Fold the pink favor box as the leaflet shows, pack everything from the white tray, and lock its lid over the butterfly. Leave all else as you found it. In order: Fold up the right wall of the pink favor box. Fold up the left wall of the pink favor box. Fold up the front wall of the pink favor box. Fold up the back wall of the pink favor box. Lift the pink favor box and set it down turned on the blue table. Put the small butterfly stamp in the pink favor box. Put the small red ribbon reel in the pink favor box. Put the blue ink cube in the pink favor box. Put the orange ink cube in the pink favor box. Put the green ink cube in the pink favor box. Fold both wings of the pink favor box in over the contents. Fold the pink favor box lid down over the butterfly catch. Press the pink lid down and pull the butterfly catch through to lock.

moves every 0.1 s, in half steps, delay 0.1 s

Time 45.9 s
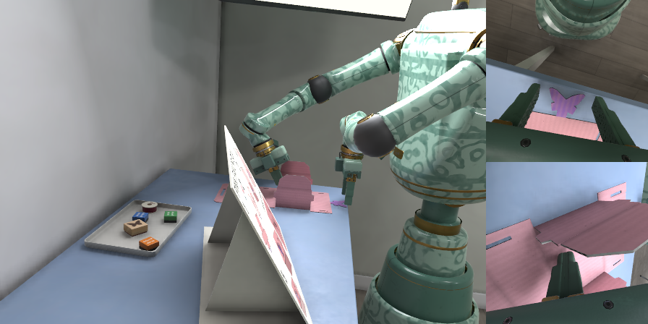C517 R538614553547586478586450489000e566541605 L584614543500600500487500401072e575549472

R502510498 L502512500
hold
hold
L500502500500498500477
hold
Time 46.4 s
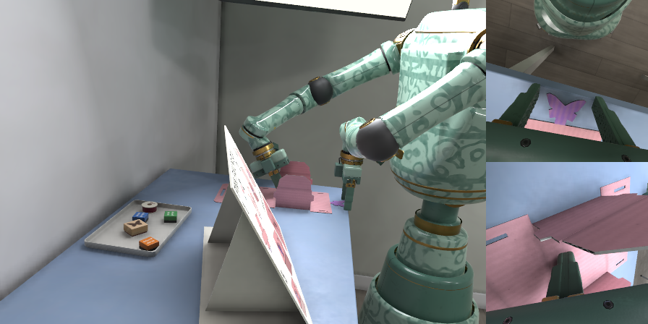C517 R539616551547585478586450489000e566542603 L584618543500600500486500401072e576551471

L500502500500500500500
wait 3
L500496500
L500488500
L498476500
L496468500
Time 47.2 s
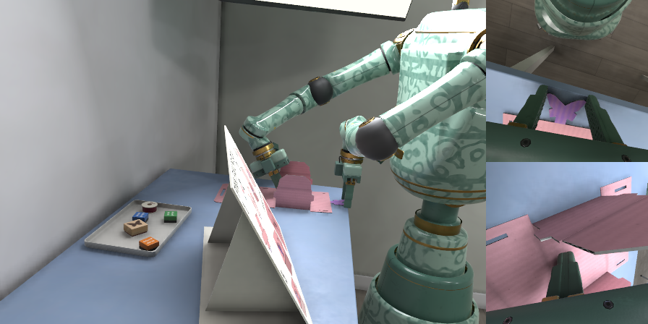C517 R539616551547585478586450489000e566542603 L584616543500600500487500401053e576550471

L492460502
L488456502
L482454503
L476454505
L470456505
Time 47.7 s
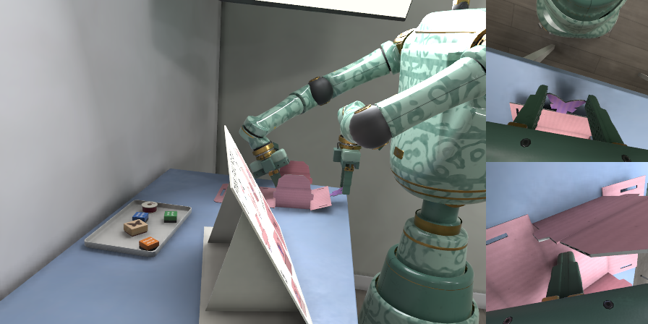C517 R539616551547585478586450489000e566542603 L581606543500600500487500401053e572544471

L468460505
L466464505
L466470505
L468476505
L472482505e498494502
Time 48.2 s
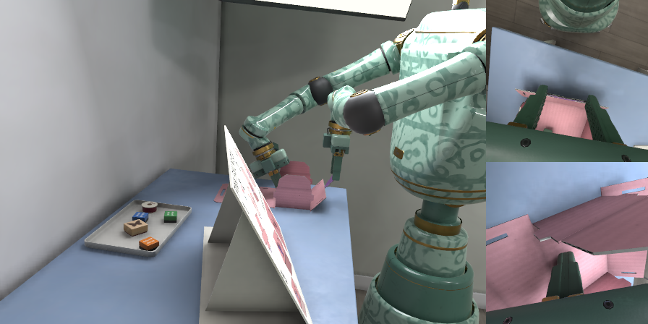C517 R539616551547585478586450489000e566542603 L573596544500600500487500401053e568536472

L480488505
L486494502500500500536
L492496502
hold
hold
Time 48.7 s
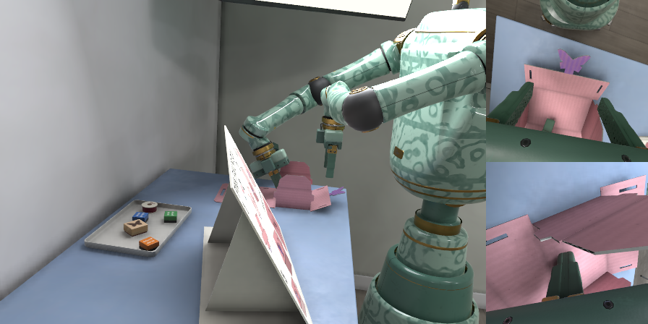C517 R539616551547585478586450489000e566542603 L569594545500600500487500401089e567535473

L504502498500500502500
L522512495502500510500
L540528495503500518500
L544550495503500526500
L538570497503500528500
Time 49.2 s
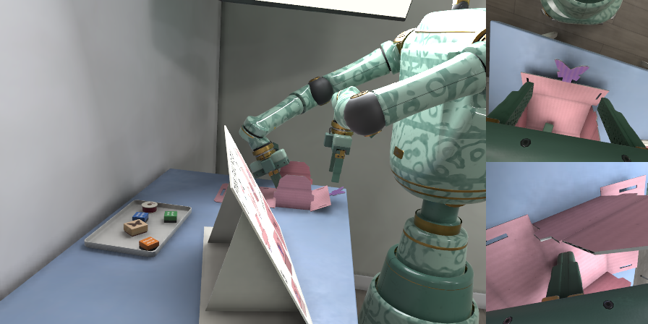C517 R539616551547585478586450489000e566542603 L574598544491600501487500401089e568537472

L522576497505500526500
L508572498505500522500
L498556498502500514500
L494536500
L494516500
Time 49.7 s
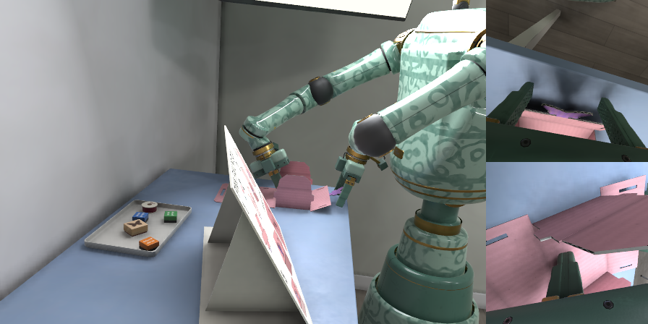C517 R539616551547585478586450489000e566542603 L577616544473596503487500401089e575549472

L498506500
hold
hold
L486498502
L476496503
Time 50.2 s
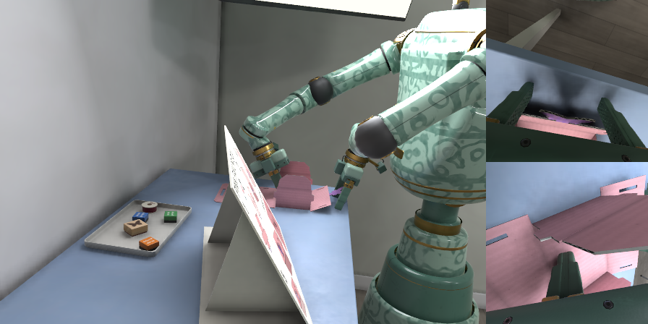C517 R539616551547585478586450489000e566542603 L577617544473596504487500401089e576550472

L478492503500500498500
L488486502500500494500
L494486500498500492500
L494488500498500490500
L490484502498500488500
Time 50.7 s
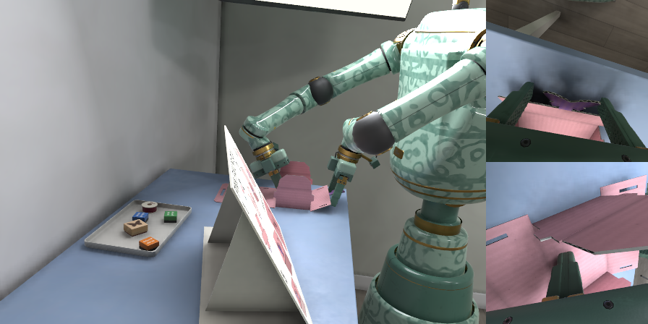C517 R539616551547585478586450489000e566542603 L573615544477597503487500401089e574547472

L486482502498500486500
L484480502500500484500
L482480503499500482500
L480482503497500482500
L480484503498500484500
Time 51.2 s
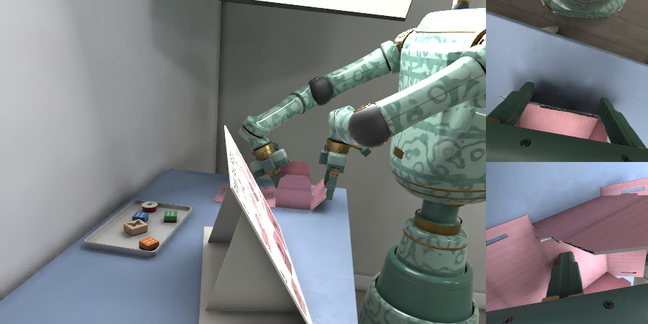C517 R539616551547585478586450489000e566542603 L569610545491600501487500401088e572544472

L478486503498500488500
L478486503500500492500
L480488503500500496500
L482490503
L482494503
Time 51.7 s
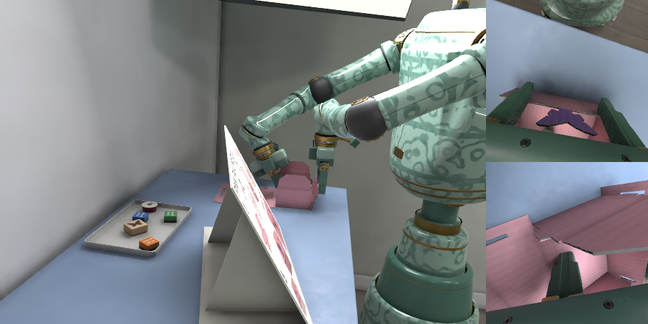C517 R539616551547585478586450489000e566542603 L564606545500600500487500401089e570540474

L482496503
L482498503
L484498502
L486500500
L488500500
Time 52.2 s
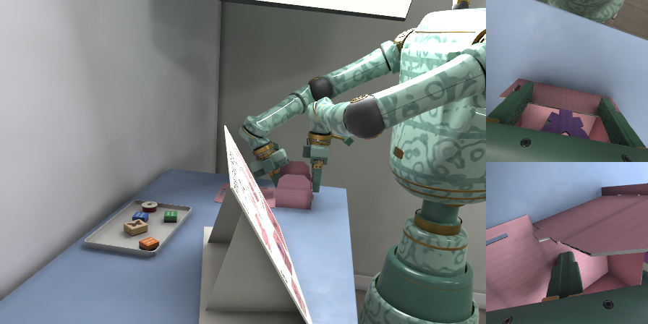C517 R539616551547585478586450489000e566542603 L560606546500600500487500401089e569539475

hold
L496500500
L504500498
L510498496
L508498498
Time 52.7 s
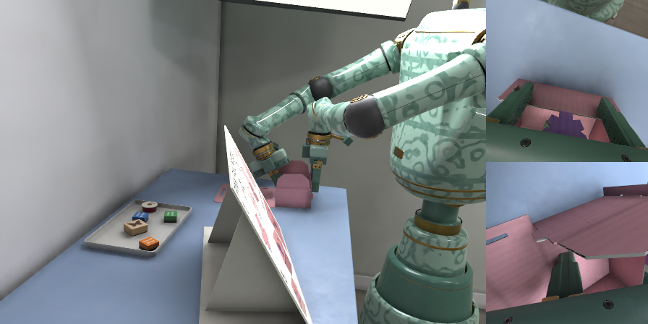C517 R538616551547585478586450489000e566542603 L560606546500600500487500401089e569539475

L504500500
hold
hold
L508494492500500500460
R502502500 L513488482500500500460
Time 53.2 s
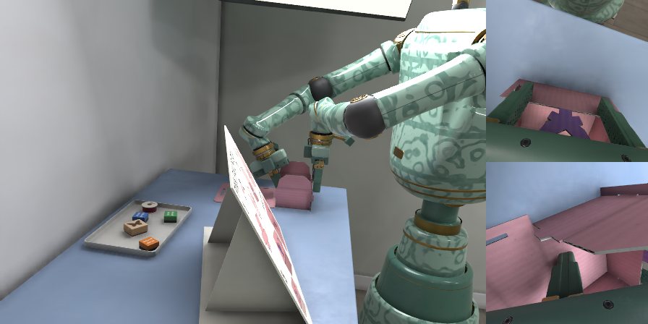C517 R538616551547585478586450489000e566542603 L561606546500600500487500401089e569539475

R494490502502500506500 L513482460500500500460
R482476505502500514500 L506478438500500500490
R456468511501500530500 L496476428
R433470522497502544500 L482478432
R427474540485506548500e516482584 L459486457
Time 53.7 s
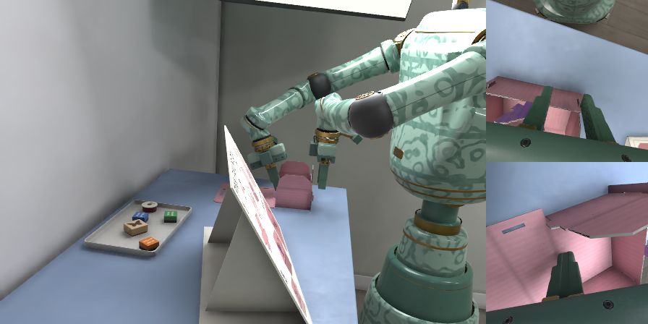C517 R534612552537590479591460488000e566539608 L562601534499600500487500401040e568536462

R436478558471508547500e535494603 L440496486
R458490573457508537500 L434512504
R482502581449506529500 L442526508
R500518572447504524500 L462538505
R510528556450504517500 L480540503500500502460
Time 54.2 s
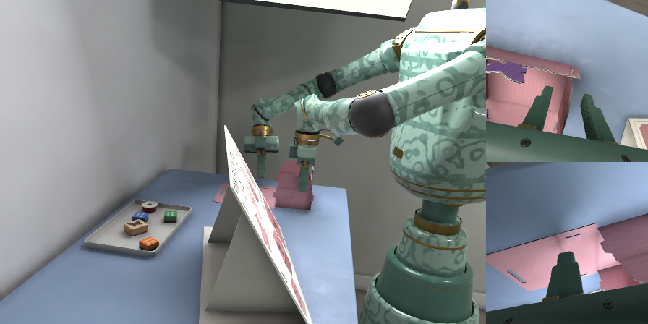C517 R520608570499585448599494488000e577540633 L547603530500600500487500401040e568535461

R511532534458502513500 L494528500
R509526518468502511500
R506516508482502507500 L500502498500500500500
hold
hold
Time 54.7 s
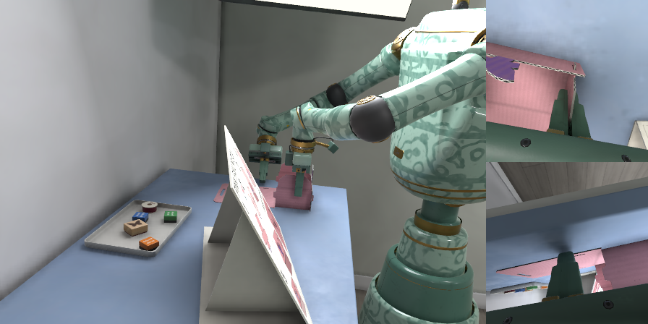C517 R522614576491567426599500487000e590549639 L546608530500600500487500401002e569538463

L502502500
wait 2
R496498502500498500500 L502488500
R492498504 L502472500
R494498500 L500454500
R498500492 L500446500
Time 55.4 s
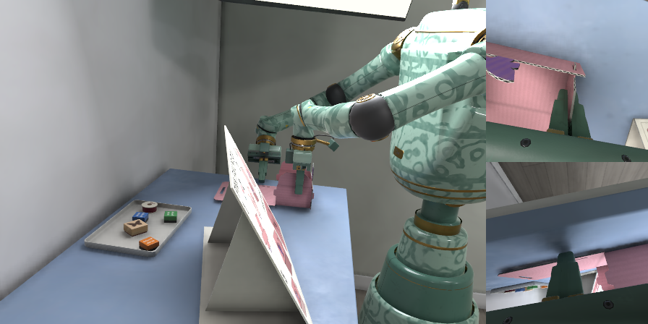C517 R521614577491567426599500488000e590549638 L546605530500600500487500401002e569537462

R499500478 L502448500
R497500464 L502458500
R495498456 L500474500
R495496456
R495490466
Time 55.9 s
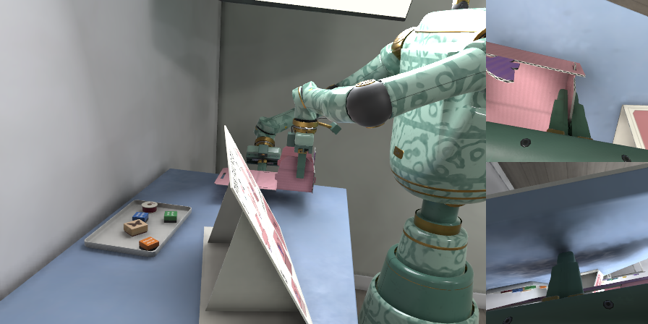C517 R520614570491567426599499488000e588550635 L546594530500600500487500401002e566530461

R495484476498500498500 L500502500
R492490490498500492500 L502510500
R490502498498500488500 L502520500
R490506500498500484500 L500528500
R490502500498500484500 L502530500
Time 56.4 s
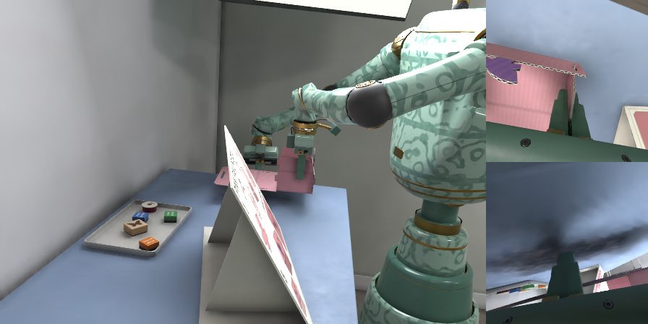C517 R518613565495567425599494488000e584550630 L545596530499600500488500401002e566531461

R494498500499500482500 L502532500
R498492500499500482500 L502532500e510526506
R504486498497500482500 L504530500
R510480498497500482500 L504524500
R518478495497500482500 L502522500
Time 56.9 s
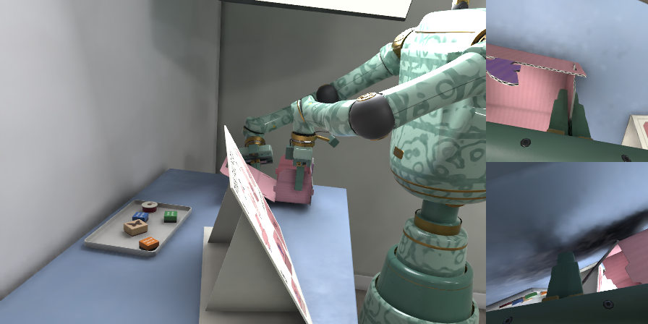C517 R517612565506565424597478488000e579549624 L545604530499600501488501401002e569537461

R526478495497500482500 L502520500
R532476495500500486500e507488528 L502512500
R534476497e515486540
R532482497500500498500 L500502498
R530490497
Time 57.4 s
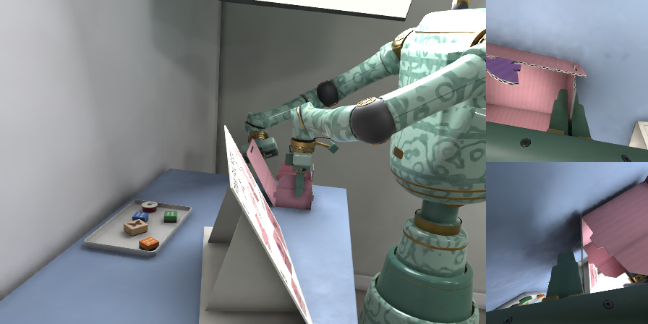C517 R524607564513563424593466488000e580546630 L546608530500600500487500401002e570539462

R526494497
R524498497
R522500497
R518500497
R516500498
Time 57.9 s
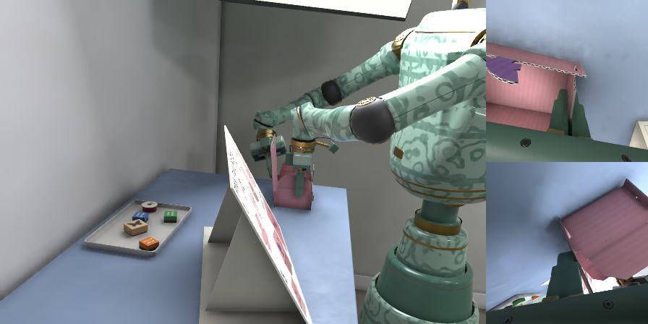C517 R530605563513563423593466488000e584546635 L546608530500600500486500401002e570539463

R514500498
hold
R502498500
R484498506500498500500
R466494517504498504500
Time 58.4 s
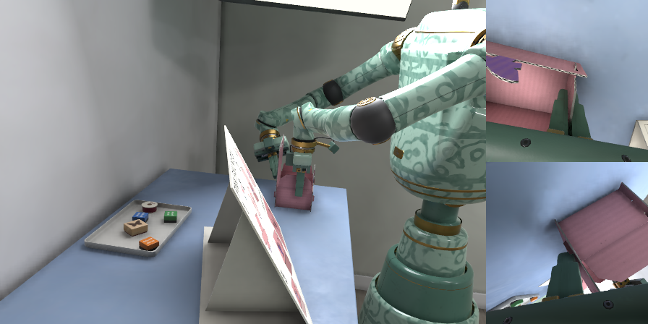C517 R532605563513563423593466488000e585546637 L546608530500600500485500401002e570539463

R473482545514496512500
R494472566523494517500
R504472570523494519500
R506476556518496515500
R503486532512498508500
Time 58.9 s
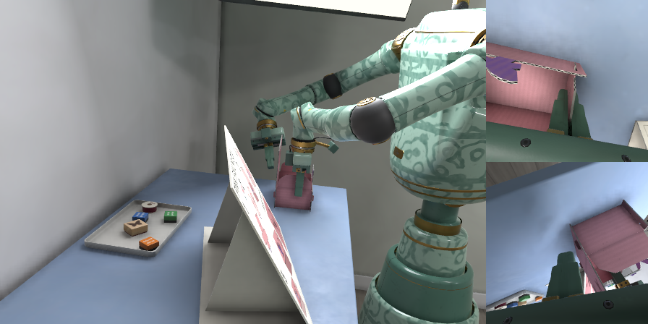C517 R528601575508574433597478488000e586540643 L546608530500600500487500401002e570539463

hold
hold
hold
R500498500 L500502498500500500500e488478500
Le478452505
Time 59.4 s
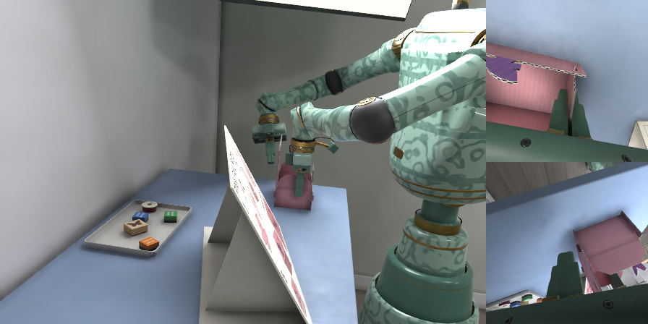C517 R529599580506577437598482488000e588538646 L546608530500600500487500401002e570539463

Le474442509
Le476440513
L500502500e478440517
Le485450518
L500502498
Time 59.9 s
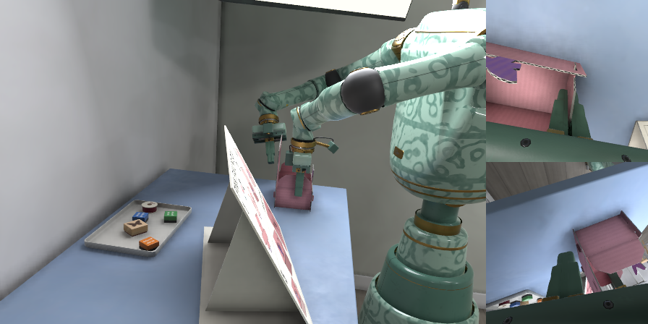C517 R529599580506577437598482488000e587538646 L546608530500600500487500401002e564525465

hold
hold
L500484498
L500468500
L500456502
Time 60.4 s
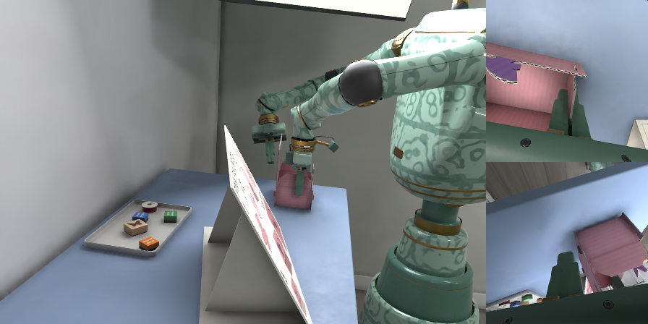C517 R528599580506577437598482488000e587538646 L546607530500600500487500401002e563521466

L502460500
L500474500
hold
L500498500
hold
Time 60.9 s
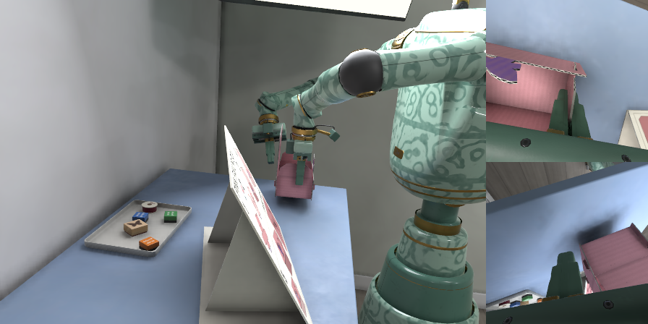C517 R528599580506577437598482488000e587538646 L546599530500600500487500401002e562516465

hold
B500502495
B500506487
B500511478
B501516469
B501520460
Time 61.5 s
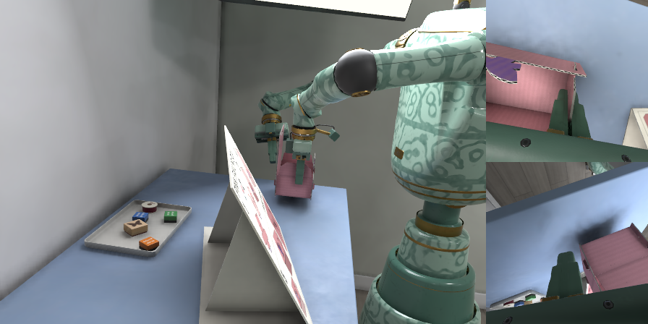C517 R531599582503577437597482483000e592538645 L546599531500600500482500402002e559516466

B501524451
B501528444
B501531437
B502534431
B502537426
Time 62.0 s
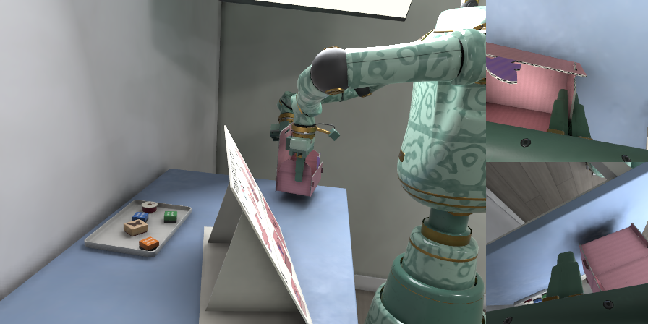C517 R541599589492577437592482466000e613538641 L546599537500600500465500406002e548516470

B502539422
B503540419
B503541417
B503541417
B503541417
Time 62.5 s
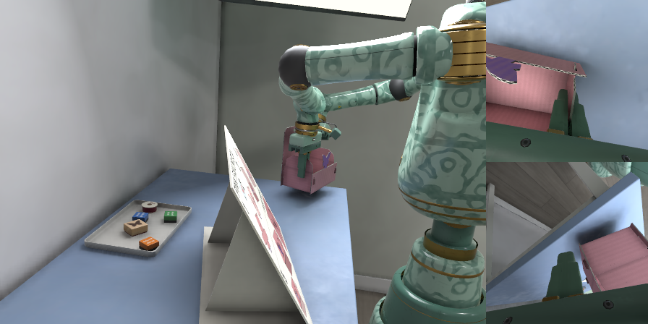C517 R562599598473577443577482439000e643538626 L550599547500600500437500422002e532516481

B503540418
B503539421
B502538424
B502535429
B502532435
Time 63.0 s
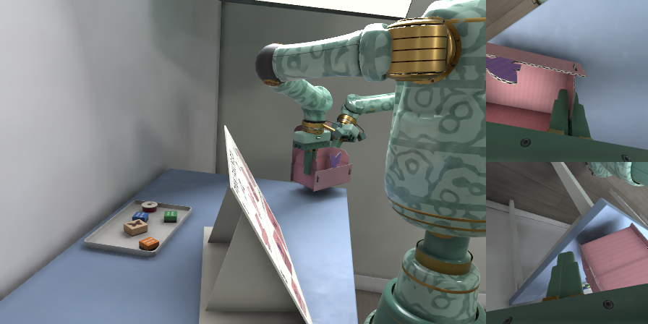C517 R582599600457577453556482419000e669538603 L556599554500600500417500444002e520516497

B501529441
B501526448
B501522456
B500518465
B500513474
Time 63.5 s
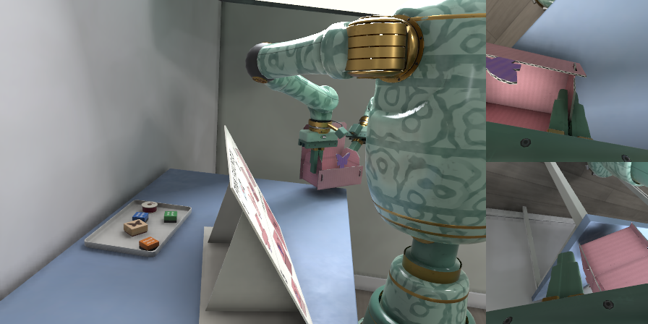C517 R595599598450577462540482410000e682538583 L561599558500600500408500460002e514516510

B500508483
hold
hold
hold
L469500487500496500500
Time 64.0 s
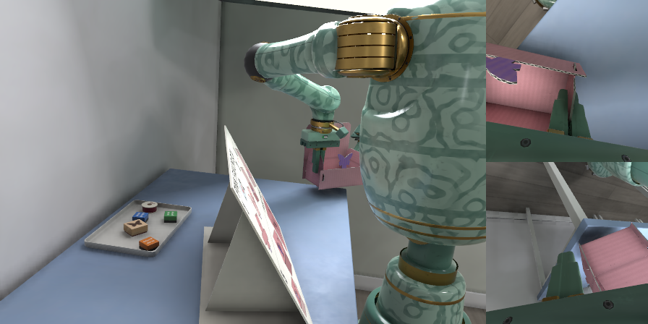C517 R599599597448577464536482408000e685538577 L563599559500600500406500465002e513516514

L436502472500492500500
L415504464500490500500
L410504461500488500500
L408504460500488500500
L408504460500488500500
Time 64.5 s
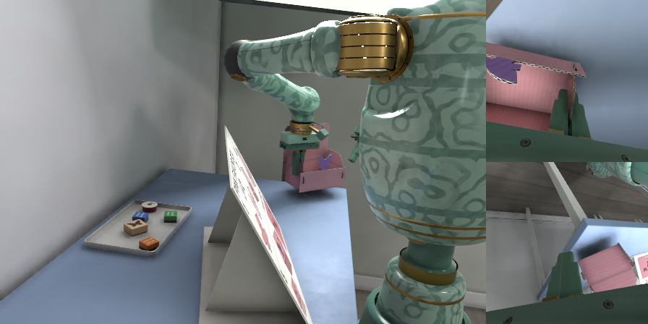C517 R598599597448577464536482408000e685538577 L544600551500600500410500457002e501515504

L408506460500488500500
L412510462500488500500
L427520468499490502500
L446526475499492502500
L471526487500494500500
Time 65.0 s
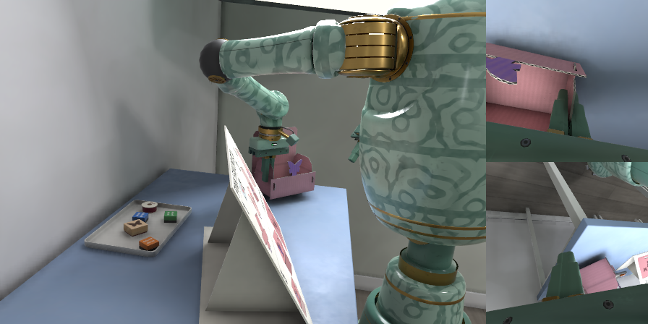C517 R598599597448577464536482408000e685538577 L523603543500600500414500449002e489515488

L491520496
L500514500
L502508501
hold
L501502498
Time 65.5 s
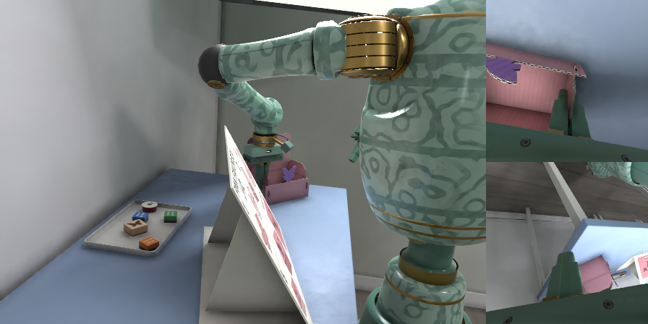C517 R598599597448577464536482408000e685538577 L520608541500600500415500447002e488518485

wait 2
R500500500493518492500 L501502498500500500539
R502500501487536482500 L501500498
R501500503484542478500 L501480498
R501500503482542478500 L500456500
R502500501482542478500 L500438500
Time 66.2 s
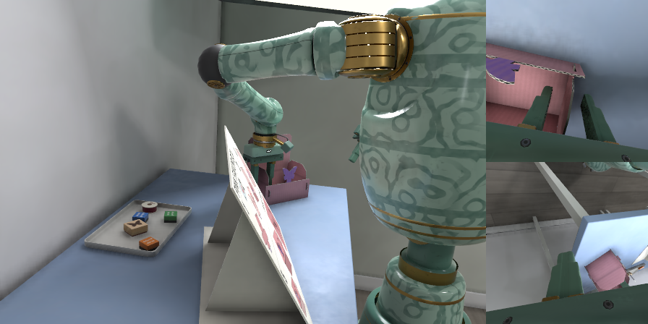C517 R599599598449580469514472405000e686536577 L520606541500600500415500447041e488517485

R502500501484542478500 L500432500
R502500501483544480500 L500438500
R502500501484544478500 L498450499500500500529
R503500499482542478500 L483456494
R502500501482542478500 L458460486501498503500
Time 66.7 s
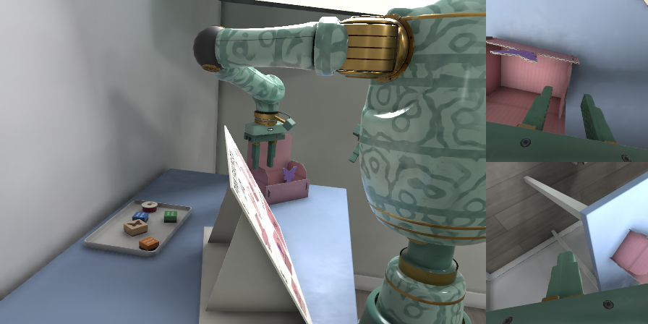C517 R599600598454585475470459414000e685533579 L520591541500600501415500447042e486508483

R502500501484542478500 L423474475503494504500
R503500499484542478500 L395488465504494502500
R503500499484542478500 L381498460504494502500
R503498499483540480500 L380504458503494504500e483500427
R503500499488526487500 L383508452504492504500e489500434
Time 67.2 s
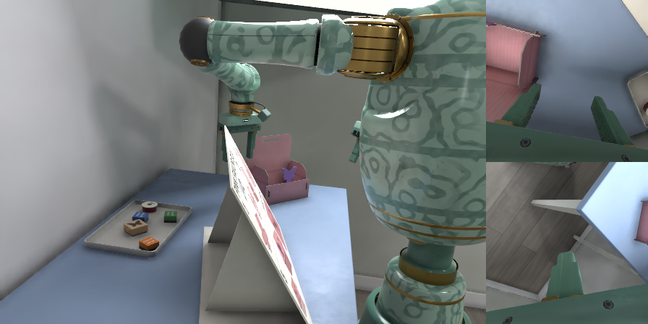C517 R600600598462590477433457440000e683530581 L498585534498600503418500443070e480505467

L386510447504492504500
L391512436504494504500
L398516426504494504500
L408518416504492504500
L420518406504492504500
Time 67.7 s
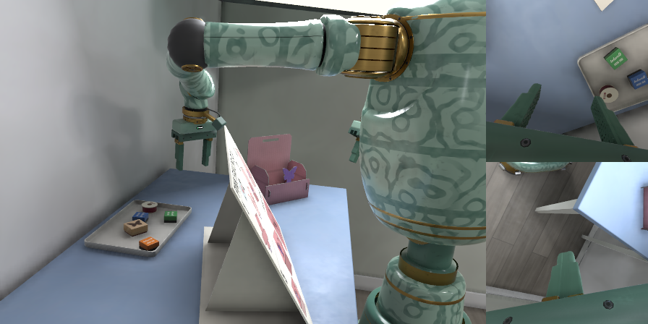C517 R600600598465591477424458451000e682529582 L468588519495600507421500438070e478506448

L431520396504494504500
L442524388503494504500
L451528388503494504500
L460532393504494504500
L471536416503494504500
